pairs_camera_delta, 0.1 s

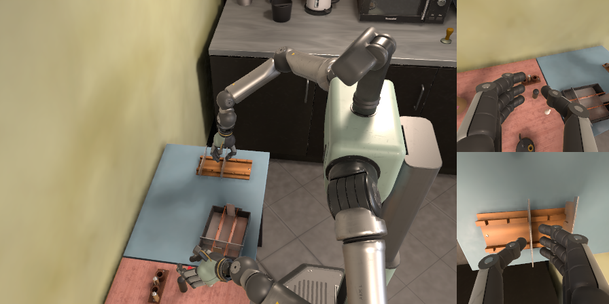R -24 20 1771, -8 68 73, -99 -15 4, 21, tips 0 -20 145, 23 18 146, 0 19 146, -23 18 147. L -118 345 1200, -69 14 71, 49 -64 59, 26, tips 0 23 145, 23 -21 146, 0 -21 146, -23 -21 146. Base. Camera 2208, -5 -69 -72

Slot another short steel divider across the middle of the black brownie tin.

R: position x=+0 y=+1 z=+10 rotation rx=+0.4 ry=+0.8 rz=+1.3 grip=+1 thumb thumb_x=+0 thumb_y=+0 thumb_z=-1 index index_x=+0 index_y=+0 index_z=+0 middle middle_x=+0 middle_y=+0 middle_z=+0 ring ring_x=+0 ring_y=+0 ring_z=+0 | L: position x=+0 y=+0 z=+0 grip=+1 thumb thumb_x=+0 thumb_y=+0 thumb_z=+0 index index_x=+0 index_y=+1 index_z=+0 middle middle_x=+0 middle_y=+0 middle_z=+0 ring ring_x=+0 ring_y=+0 ring_z=+0 | base forward=+0 left=+0 turn_left=+0.0
